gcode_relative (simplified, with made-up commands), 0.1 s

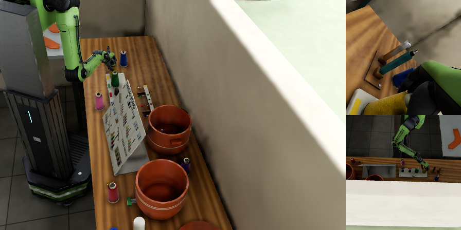R 384 -240 101, 27 -29 -92, 94 30 18, 36, tips 15 20 124, 24 71 125, 6 71 125, -10 42 56. Camera -1165 -1005 1316, 71 15 -69, 29 -95 9

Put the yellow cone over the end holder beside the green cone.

G91 G1 X0.0 Y0.2 Z-0.6 A0.0 B0.0 C0.0 S21.3
M100 (thumb) -0.1 -8.8 1.9
M100 (index) 0.5 3.9 1.0
M100 (middle) 0.0 3.9 1.2
